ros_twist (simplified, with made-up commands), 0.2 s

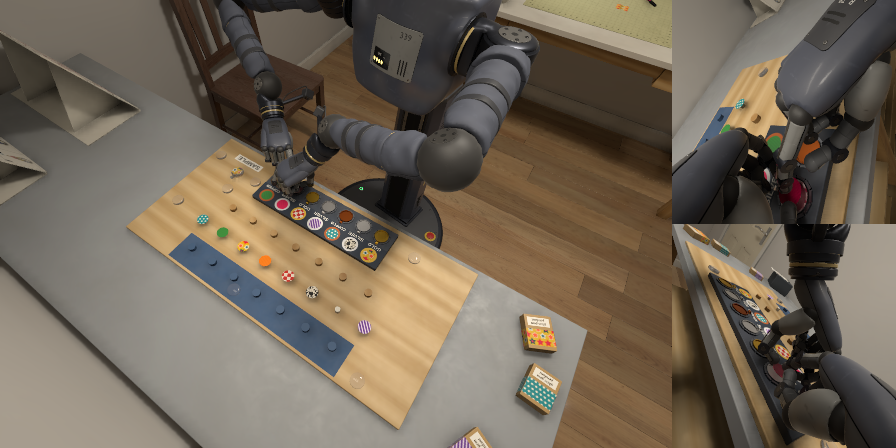R 389 -112 847, 20 28 -94, 56 75 35, 0, tips 33 78 94, 29 110 121, 5 41 64, -10 37 58, -22 37 55. L 422 -51 848, 0 0 -100, -79 61 0, 14, tips 17 -25 107, 18 -65 108, 6 -43 71, -10 -40 63, -21 -39 57. Base. Camera 785 420 1582, -41 -36 -84, -67 74 1

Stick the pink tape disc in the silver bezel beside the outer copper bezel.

right_twist: {linear: {x: 0.014, y: 0.017, z: -0.021}, angular: {x: 0.00, y: 0.00, z: 0.00}}
right_gripper: {position: 0.000}
right_thumb: {thumb_x: 0.000, thumb_y: 0.000, thumb_z: 0.000}
right_index: {index_x: 0.000, index_y: 0.000, index_z: 0.000}
right_middle: {middle_x: 0.000, middle_y: 0.000, middle_z: 0.000}
right_ring: {ring_x: 0.000, ring_y: 0.000, ring_z: 0.000}
right_little: {little_x: 0.000, little_y: 0.000, little_z: 0.000}
left_twist: {linear: {x: 0.012, y: -0.001, z: -0.001}, angular: {x: 0.00, y: 0.00, z: 0.00}}
left_gripper: {position: 0.022}
left_thumb: {thumb_x: -0.003, thumb_y: 0.018, thumb_z: -0.007}
left_index: {index_x: -0.002, index_y: -0.022, index_z: -0.001}
left_middle: {middle_x: 0.000, middle_y: 0.000, middle_z: 0.000}
left_ring: {ring_x: 0.000, ring_y: -0.002, ring_z: 0.005}
left_little: {little_x: 0.000, little_y: 0.000, little_z: 0.000}
cmd_vel: {linear: {x: 0.000, y: 0.000}, angular: {z: 0.00}}
